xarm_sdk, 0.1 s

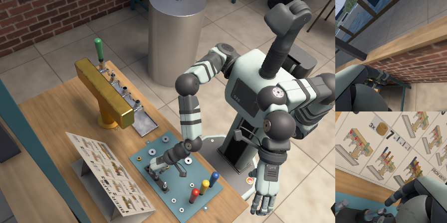R 546 -37 77, 0 0 -100, 87 -50 0, 11, tips 13 23 105, 13 56 106, 5 36 62, -8 34 55. L 498 303 542, 1 0 -100, -66 -75 0, 81, tips 13 10 103, 18 -89 104, 3 -89 105, -11 -90 102. Base. Camera 862 337 1237, -39 -43 -81, -80 60 7
right.set_servo_cartesian([545.9, -37.4, 77.2, 180.0, 0.1, 60.0])
right.set_gripper_position(114)
right.move_thumb(13.0, 22.7, 104.6)
right.move_index(13.0, 55.8, 105.6)
right.move_middle(5.1, 36.4, 62.3)
right.move_ring(-8.3, 33.8, 55.5)
left.set_servo_cartesian([497.9, 303.3, 542.1, -179.7, -0.4, -41.4])
left.set_gripper_position(850)
left.move_thumb(12.6, 10.3, 103.3)
left.move_index(17.7, -89.0, 104.3)
left.move_middle(3.4, -89.5, 105.3)
left.move_ring(-10.6, -90.1, 102.1)
base.move(0.0, 0.0, 0.0)

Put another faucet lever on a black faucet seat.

right.set_servo_cartesian([545.9, -37.4, 53.4, 180.0, 0.1, 60.0])
right.set_gripper_position(117)
right.move_thumb(13.1, 22.7, 104.6)
right.move_index(12.8, 56.0, 105.6)
right.move_middle(5.1, 36.5, 62.5)
right.move_ring(-8.2, 33.8, 55.6)
left.set_servo_cartesian([498.2, 303.6, 541.8, -179.7, -0.4, -41.4])
base.move(0.1, -0.1, 0.0)
